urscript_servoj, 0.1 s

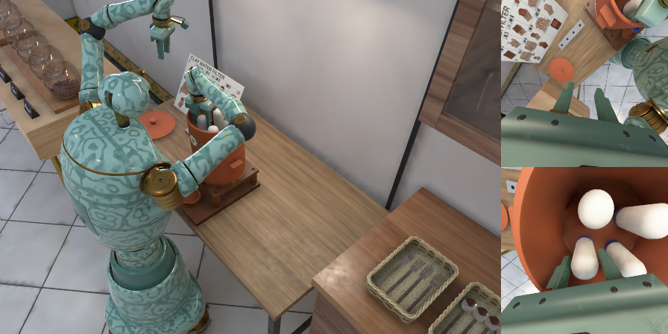R joints 113 4 -85 94 -116 117 31, 412 50 353, 0 0 -100, 35 -94 0, 50. L joints 162 40 -117 89 -109 150 -76, 409 268 569, -7 10 -99, -85 -53 0, 39. Torso joints 277. Base. Camera -256 -1067 1429, 44 54 -72, 77 -64 -1
servoj([1.9761, 0.0756, -1.4806, 1.6394, -2.0191, 2.0422, 0.5385]) # right
rq_move(138) # right
servoj([2.8193, 0.6968, -2.0480, 1.5616, -1.9006, 2.6166, -1.3233]) # left
rq_move(164) # left
set_torso([0.277])
set_base([0.000, 0.000, 0.0000])

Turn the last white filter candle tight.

servoj([2.0179, 0.0775, -1.5253, 1.6359, -1.9477, 1.9798, 0.0699]) # right
set_base([0.000, 0.000, -0.0001])
